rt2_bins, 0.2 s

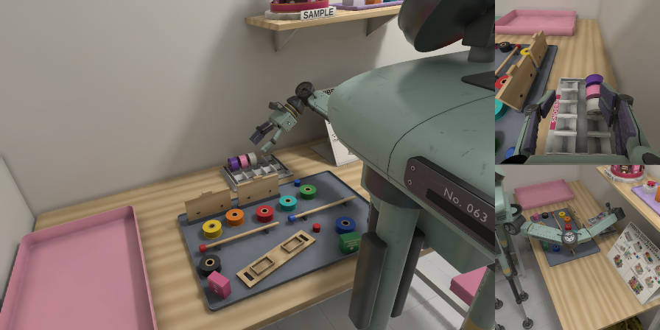R 854 64 133, -9 80 -60, 99 11 1, 74. Base. Camera -148 392 668, 83 -23 -51, -30 -95 -7

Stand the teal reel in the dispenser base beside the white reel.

0 90 122 128 125 129 136 99 128 128 128
